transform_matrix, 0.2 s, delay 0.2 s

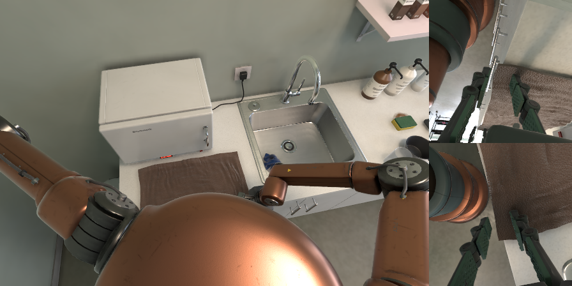R 338 16 934, -4 23 -97, 80 59 11, 36. L 74 368 936, 38 -35 -86, 80 59 11, 36. Camera 41 29 1950, 45 21 -87, 43 -90 0
right matrix: -0.598 0.800 -0.037 0.338 0.775 0.590 0.227 0.016 0.204 0.107 -0.973 0.934; gripper: 0.036
left matrix: -0.472 0.798 0.375 0.074 0.725 0.593 -0.349 0.368 -0.501 0.108 -0.859 0.936; gripper: 0.036

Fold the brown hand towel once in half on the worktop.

right matrix: -0.598 0.801 -0.039 0.338 0.776 0.590 0.225 0.015 0.203 0.105 -0.974 0.934; gripper: 0.000
left matrix: -0.474 0.798 0.372 0.074 0.725 0.594 -0.349 0.368 -0.499 0.104 -0.860 0.935; gripper: 0.000
